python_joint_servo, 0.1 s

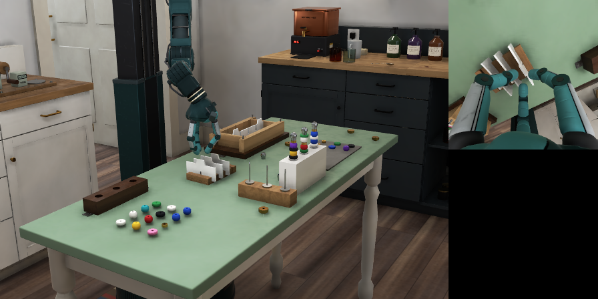R joints 68 41 56 37 -86 99, 337 -476 106, -3 -8 -100, -98 -22 4, 22, tips 0 -19 152, 17 10 152, -17 10 152. Torso joints 762. Base. Camera 980 -2064 644, -32 90 -30, 94 33 -2
arm.servo_j([1.183, 0.708, 0.978, 0.637, -1.509, 1.731])
arm.gripper.move(0.022)
arm.move_thumb(0.000, -0.019, 0.152)
arm.move_index(0.017, 0.010, 0.152)
arm.move_middle(-0.017, 0.010, 0.152)
torso.move(0.762)
base.move(0.000, 0.000, 0.000)

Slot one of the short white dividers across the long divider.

arm.servo_j([1.185, 0.711, 0.943, 0.646, -1.486, 1.718])
arm.move_middle(-0.017, 0.009, 0.152)
base.move(0.000, 0.000, -0.001)
